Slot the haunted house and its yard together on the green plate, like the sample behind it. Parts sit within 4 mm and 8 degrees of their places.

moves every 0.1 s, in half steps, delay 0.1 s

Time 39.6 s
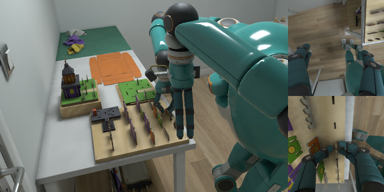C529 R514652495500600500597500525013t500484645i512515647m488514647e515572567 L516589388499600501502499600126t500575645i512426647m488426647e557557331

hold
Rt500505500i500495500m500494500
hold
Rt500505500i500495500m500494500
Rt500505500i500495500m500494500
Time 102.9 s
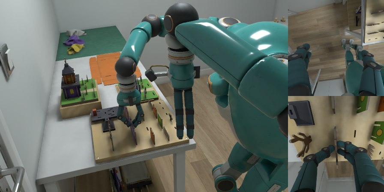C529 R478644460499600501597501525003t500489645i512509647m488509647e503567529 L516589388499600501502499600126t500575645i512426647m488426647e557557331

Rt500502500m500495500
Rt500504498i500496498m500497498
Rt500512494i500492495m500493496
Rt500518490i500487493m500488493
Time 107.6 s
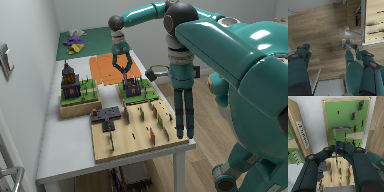C529 R466626551505600502597495525000t500491644i512507646m488507646e531561582 L516589388499600501502499600126t500575645i512426647m488426647e558557331

R500508503
R500506503
R500506500
R500514500
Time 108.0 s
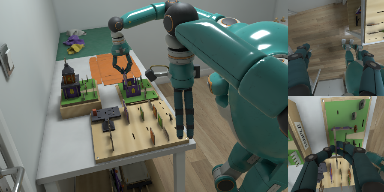C529 R466627552506600501597494524000t500491644i512507646m488507646e531561582 L516589388499600501502499600126t500575645i512426647m488426647e558557331

R500524500
R500532500
R500532500
R500524500
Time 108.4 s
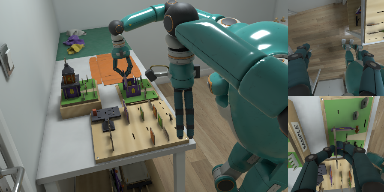C529 R465632552506600501597494524000t500491644i512507646m488507646e530563582 L516589388499600501502499600126t500575645i512426647m488426647e558557331

R500514500
R500510500
R500510500
R500508500
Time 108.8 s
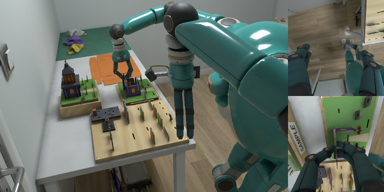C529 R466636552506600501597494524000t500491644i512507646m488507646e530565582 L516589388499600501502499600126t500575645i512426647m488426647e558557331

R500506500
hold
R500502500
hold
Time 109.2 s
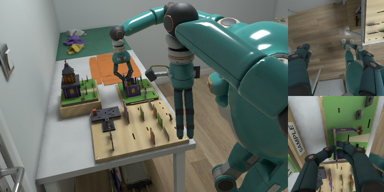C529 R466637552506600501597494524000t500491644i512507646m488507646e530565582 L516589388499600501502499600126t500575645i512426647m488426647e558557331

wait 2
R500510500502500499500
R500518500
R500524500
R500526500
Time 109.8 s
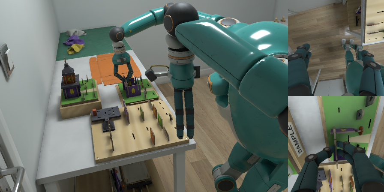C529 R466640552506600502597494524000t500491644i512507646m488507646e529566582 L516589388499600501502499600126t500575645i512426647m488426647e558557331

R500522500
R500516500
hold
R500504500
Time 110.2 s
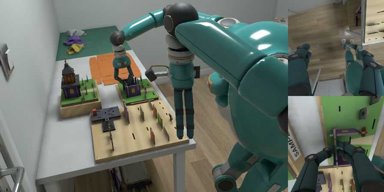C529 R466644552506600502597494524000t500492644i512507646m488507646e529568581 L516589388499600501502499600126t500575645i512426647m488426647e558557331

hold
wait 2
Rt500508496i500492497m500493497
Rt500499500i500499500m500499500
Rt500499500i500502500m500501500
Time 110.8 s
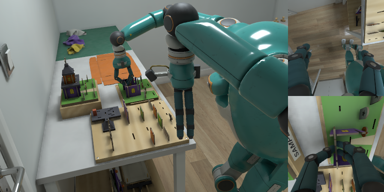C529 R466644552506600502597494524000t500491644i512507646m488507646e529568581 L516589388499600501502499600126t500575645i512426647m488426647e558557331

Rt500498500i500503500m500503500
Rt500497500i500504500m500504500
Rt500496500i500504500m500504500
Rt500498500
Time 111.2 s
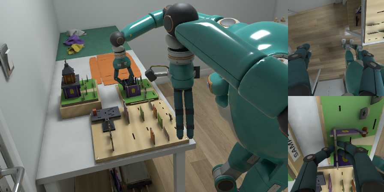C529 R466644552506600502597494524007t500487645i512511647m488511646e529568581 L516589388499600501502499600126t500575645i512426647m488426647e558557331

Rt500498500i500504500m500503500
hold
Rt500498501
hold
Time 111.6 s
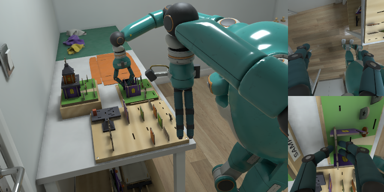C529 R466644552506600502597494524011t500486645i512514647m488514646e529568581 L516589388499600501502499600126t500575645i512426647m488426647e558557331

hold
Rm500501500
hold
hold
R500488500
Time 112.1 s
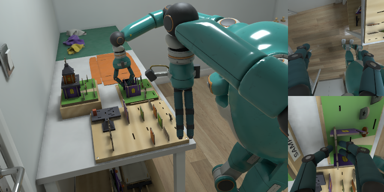C529 R466644552506600502597494524013t500484646i512515647m488515646e529568581 L516589388499600501502499600126t500575645i512426647m488426647e558557331

R500474500
R500460497
R502456493
R501456476
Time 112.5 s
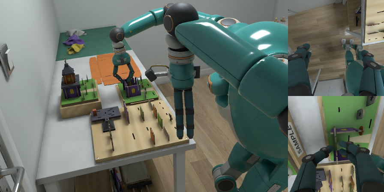C529 R466637551506600502597494524013t500484646i512515647m488515646e529565582 L516589388499600501502499600126t500575645i512426647m488426647e558557331

R501464453498500501500e492478486
R504472425
R506478405500500503500
R505484398500500503500
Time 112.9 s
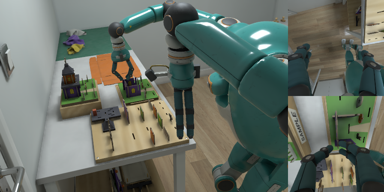C529 R466631539505600502597495524013t500484646i512515647m488515646e527562579 L516589388499600501502499600126t500575645i512426647m488426647e558557331

R506490395498500504500
R506496395
R506500395500498503500
R505506401500498503500e465496446
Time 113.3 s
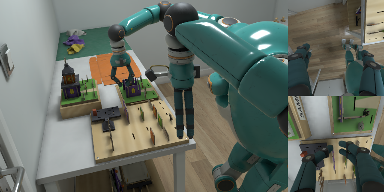C529 R467629517502600501597497524013t500484646i512515647m488515646e520561571 L516589388499600501502499600126t500575645i512426647m488426647e557557331

R506512408498500504500
R504516425
R503520443
R501518469
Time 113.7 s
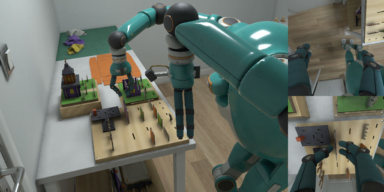C529 R468631499500600501597500525013t500484646i512515647m488515646e513561560 L516589388499600501502499600126t500575645i512426647m488426647e558557331

R500516487
R500510497
R502504499
hold
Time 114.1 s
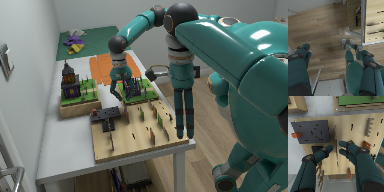C529 R469634496500600501597500525013t500484646i512515647m488515646e511563557 L516589388499600501502499600126t500575645i512426647m488426647e558557331

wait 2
R500510500
R500524500
R500536500
R500538500
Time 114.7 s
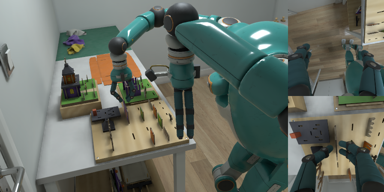C529 R469637496500600501597500525013t500484646i512515647m488515646e511564556 L516589388499600501502499600126t500575645i512426647m488426647e558557331

R500530500
R500520500
R500510500
hold
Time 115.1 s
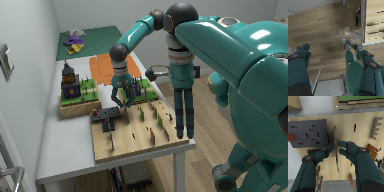C529 R469643496500600501597500525013t500484646i512515647m488515646e510568556 L516589388499600501502499600126t500575645i512426647m488426647e558557331

hold
Rt500505500i500495500m500496500
hold
Rt500506500i500495500m500496500
Rt500506500i500494500m500496500
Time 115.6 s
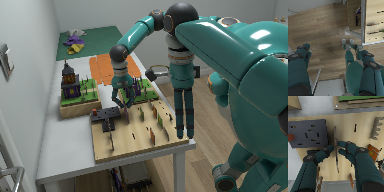C529 R469643496500600501597500525006t500488646i512511647m488512646e510568556 L516589388499600501502499600126t500575645i512426647m488426647e558557331

Rt500505500i500495500m500496500
Rt500501500i500499500m500496501
Rt500504498i500496498m500498499
Rt500512494i500491495m500493496
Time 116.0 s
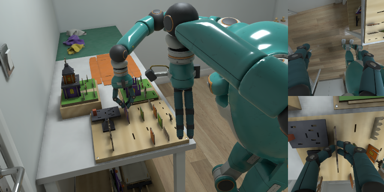C529 R469643496500600501597500525001t500491646i512509648m488510647e510568556 L516589388499600501502499600126t500575645i512426647m488426647e558557331

Rt500519490i500486493m500488493
Rt500520489i500485493m500486493
Rm500487494
hold
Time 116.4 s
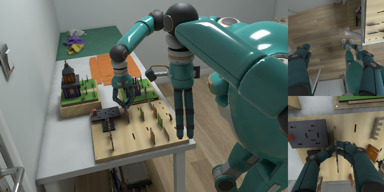C529 R469643496500600501597500525000t500493645i512508646m488509646e510568556 L516589388499600501502499600126t500575645i512426647m488426647e558557331

Rt500518490i500485493
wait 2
R500492500
R500484500
R499474498
R500468500
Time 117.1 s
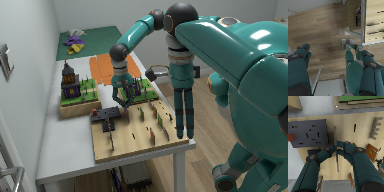C529 R469642496500600501597500525000t500493645i512508646m488509646e510567556 L516589388499600501502499600126t500575645i512426647m488426647e558557331

R503460510
R506456523
R508452545
R511452565e536472551
